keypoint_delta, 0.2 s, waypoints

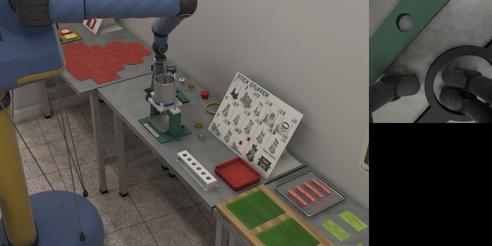R -108 1328 2259, 0 100 0, -38 0 -93, 25, tips 0 -25 158, 15 23 160, -15 23 160. Base. Camera 1330, 1 56 83, 100 -1 0

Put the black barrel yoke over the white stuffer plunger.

R500501500496501491503501508t500504500i500495500m500495500 B500500500
